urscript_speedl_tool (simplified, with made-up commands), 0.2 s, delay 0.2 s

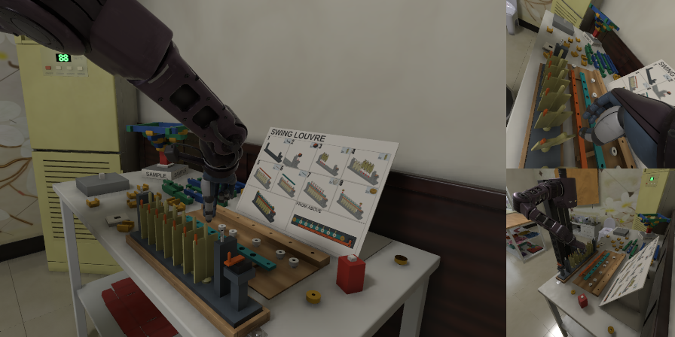R -82 230 570, -8 100 -4, -8 3 100, 14, tips 13 26 105, 20 52 106, 6 53 106, -8 34 55, -18 33 50. Base. Camera 1143, 1 23 97, 100 -2 0

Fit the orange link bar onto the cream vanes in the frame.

speedl(in_tool([0.032, 0.074, 0.037, 0.10, 0.03, 0.80]), a=5)
rq_move(211)
set_thumb([0.000, 0.000, 0.000])
set_index([0.000, 0.000, 0.000])
set_middle([0.000, 0.000, 0.000])
set_ring([0.000, 0.000, 0.000])
set_little([0.000, 0.000, 0.000])
set_base([0.000, 0.000, 0.00])
